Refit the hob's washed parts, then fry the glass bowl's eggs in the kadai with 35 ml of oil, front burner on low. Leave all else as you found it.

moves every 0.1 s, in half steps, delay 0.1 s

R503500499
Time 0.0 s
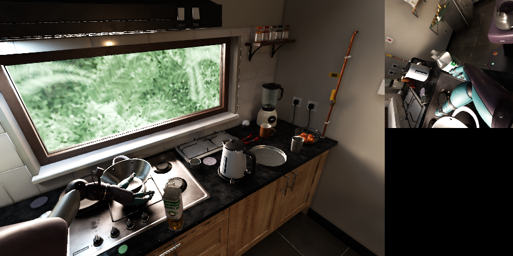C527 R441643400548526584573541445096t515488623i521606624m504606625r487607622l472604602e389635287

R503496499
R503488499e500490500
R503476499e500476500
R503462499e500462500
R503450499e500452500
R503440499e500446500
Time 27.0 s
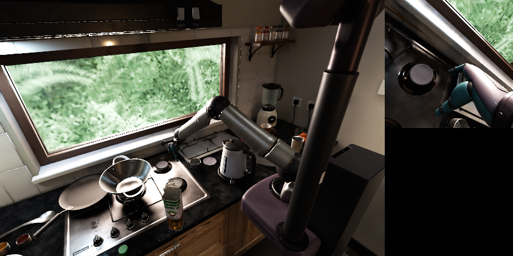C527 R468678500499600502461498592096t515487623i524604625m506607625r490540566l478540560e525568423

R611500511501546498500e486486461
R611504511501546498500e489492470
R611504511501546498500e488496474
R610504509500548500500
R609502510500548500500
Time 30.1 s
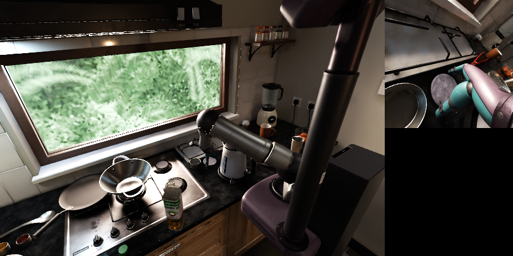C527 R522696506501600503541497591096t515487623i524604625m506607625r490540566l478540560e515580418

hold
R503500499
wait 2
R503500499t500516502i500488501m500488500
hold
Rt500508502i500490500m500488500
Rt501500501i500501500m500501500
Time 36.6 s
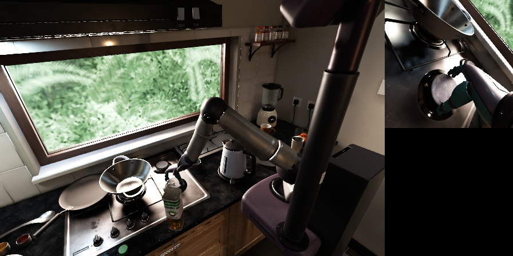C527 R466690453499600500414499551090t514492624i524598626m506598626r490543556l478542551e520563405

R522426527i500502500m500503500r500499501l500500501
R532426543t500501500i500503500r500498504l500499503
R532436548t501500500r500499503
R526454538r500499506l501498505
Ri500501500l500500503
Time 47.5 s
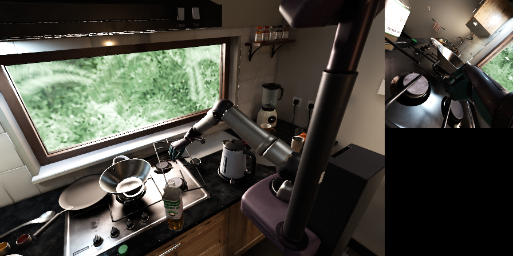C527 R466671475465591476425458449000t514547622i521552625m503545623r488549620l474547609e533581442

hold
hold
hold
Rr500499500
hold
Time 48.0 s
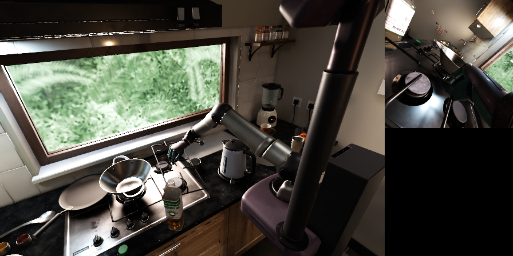C527 R466672474465590475426457448000t514547622i521552625m503545623r488549620l474547609e533583442

R499502497501498498500
R490516493497492496500
R483534489496488496500i497476487
R479544487493484496500
R482546491493486496500
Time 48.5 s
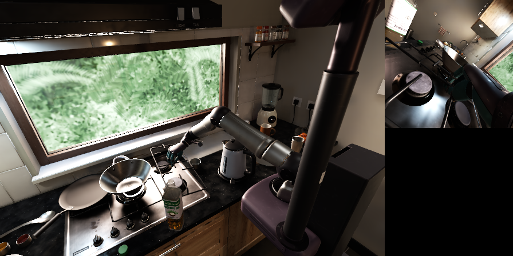C527 R463678473469590471428458445000t515547622i522552625m503545623r488549620l474547608e530590444

R488540492
R494536495
R497530496501498498500
R496526496503500495500
R494522495505500491500l502498499
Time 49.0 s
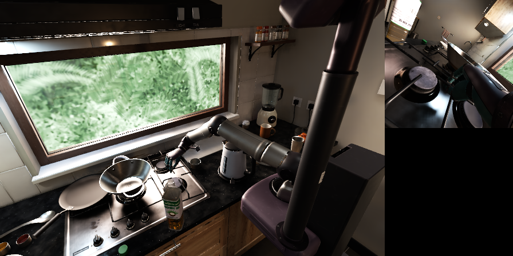C527 R461686471472590468430458442000t515547622i522552625m503545623r488549620l474547609e529600445

R490518493505500489500
R492514494507500490500i497476488
R492510494506500492500
R492506494505500494500
R492504494i498475487
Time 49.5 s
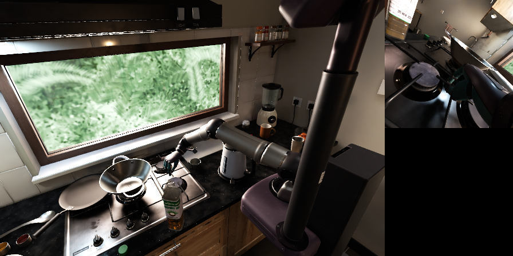C527 R459691470479593471427465441000t515547622i521553626m503545623r488549621l474547609e526602443

R492502494
R490502493i498475487
R491502491
R491502491
hold
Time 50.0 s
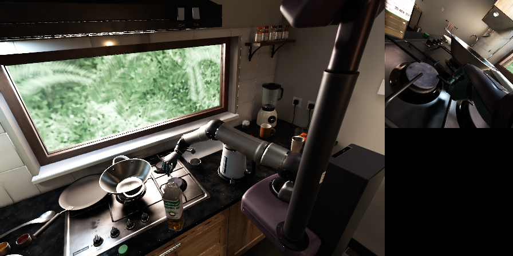C527 R457691469479594472427466440000t514547622i521552625m503544623r488549620l474547608e525603442

Rr500500501
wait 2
R502502496t503519491i499487495m501496498l501499499
Rt500501500i500499500m500499500r500500499l501500500
Rt500498500i500502500m500502500r500503500l500502500
Rt500496500i500503500m499505500r500505500l501502500
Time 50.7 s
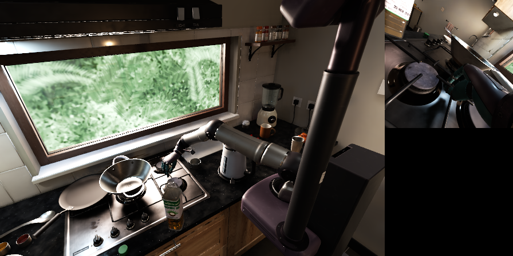C527 R456691469479594472427466440000t515545622i522554626m503545623r488549619l475548608e525603442

Rt500489501i500512501m498517502r500509501l499513501
Rt500478502i500515500m497524502r499523502l498521501
Ri499514499m500516501r500521501l499520501
Rt500488501m502511500r500510500l500510500
Rm502505500r500504500l500507500
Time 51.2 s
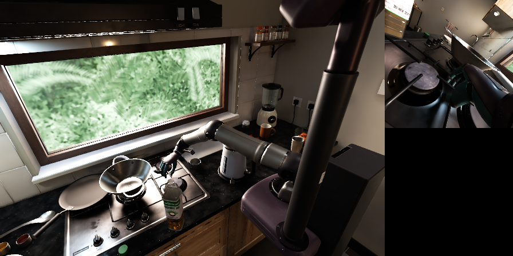C527 R456692469479594472427466440031t515524624i521571625m502568625r487572621l473570610e525603441

Rm502504500r500501500
Rt500499500
hold
R504486502
R508468506
R512444511500502500500
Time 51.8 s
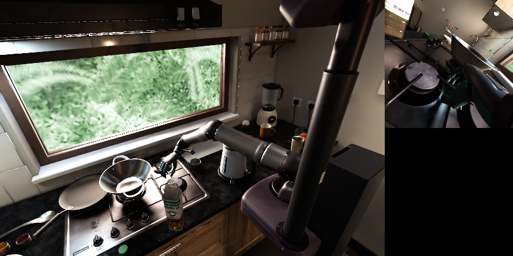C527 R456691469479594472427466440035t515522624i521572625m504572625r487573621l473574610e525602441

R517424515500504500500
R521422513501512498500
R521430508504524497500
R521444499504536497500
R521454495504544496500
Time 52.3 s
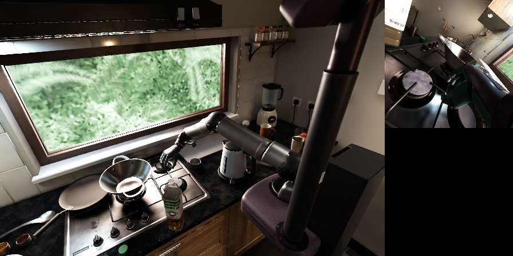C527 R459677472478594475422467447035t515522624i521572625m504572625r487573621l473574610e527586438

R521462490504546496500
R521466490507546495500
R521468490506546496500
R519468489506546496500
R519468489504548496500
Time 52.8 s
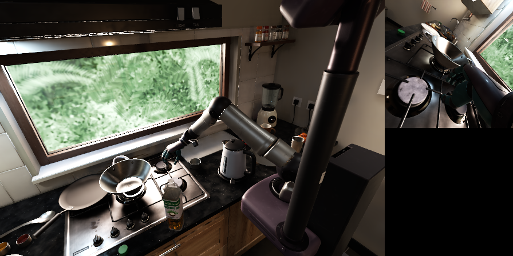C527 R463669471474596487408471475035t515522624i521572625m504572625r487573621l473574610e530567428

R516468490504548496500
R516468490504548496500
R516468490506546496500
R518468491504546496500
R516470490504548496500
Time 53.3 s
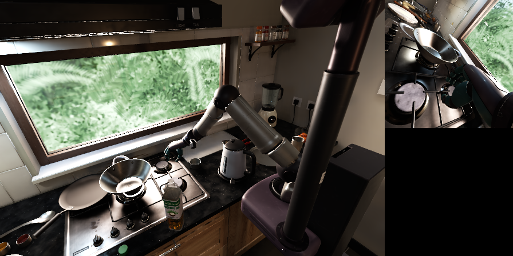C527 R466663469474597500404474508035t515522624i521572625m504572625r487573621l473574610e534554417

R516474490504548497500
R516476490503548499500
R516478490500548500500
R515476492500548500500
R513478491500548500500
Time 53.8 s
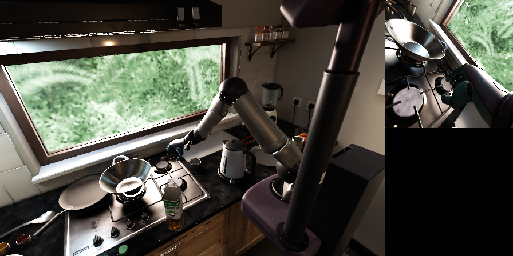C527 R469658468477597510412475541035t515522624i521572625m504572625r487573621l473574610e536546405

R513478491500546500500
R513478491500546500500
R513478493500548500500
R513480493502548501500
R510482494502548501500
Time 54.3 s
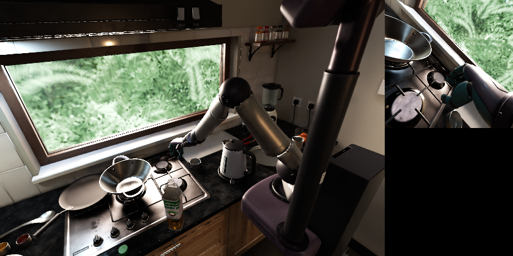C527 R471653467482597517431476568035t515522624i521572625m504572625r487573621l473574610e532546388

R506482496504548500500
R504484500504548500500
R502486501506548501500
R501488503508548502500
R498488504508548502500
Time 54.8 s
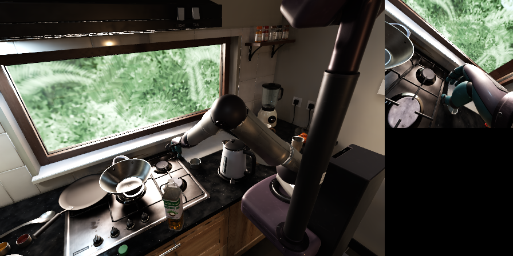C527 R473650467489596524460473587035t515522624i521572625m504572625r487573621l473574610e523556366

R498488504508546502500e458580427
R498488504508546502500e464576443
R500490504508546502500e468572457
R498490504508542502500
R501492503506536501500
